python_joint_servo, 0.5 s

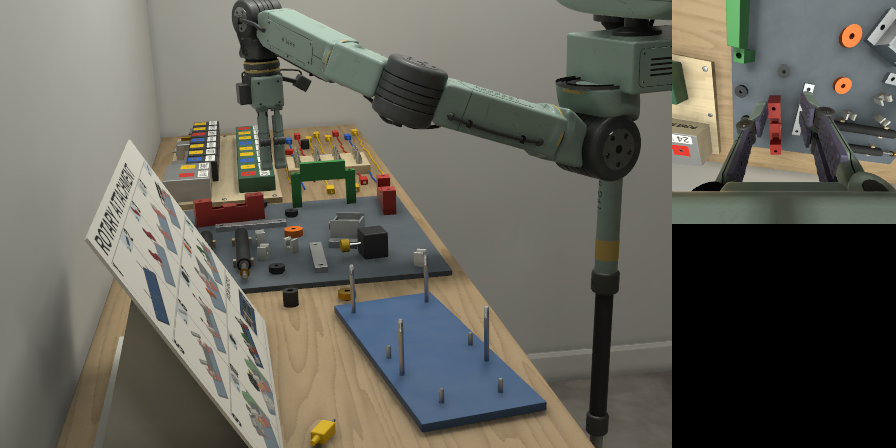R joints -11 109 79 76 73 105 111, 720 -274 126, -1 0 -100, -1 100 0, 40. Torso joints 589. Base. Camera 1058 1336 483, -26 -92 -29, -96 29 -5
arm.servo_j([-0.200, 1.901, 1.378, 1.323, 1.276, 1.839, 1.940])
arm.gripper.move(0.040)
torso.move(0.589)
base.move(0.000, 0.000, 0.000)

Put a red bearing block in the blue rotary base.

arm.servo_j([-0.043, 1.852, 1.474, 0.987, 1.385, 1.805, 2.156])
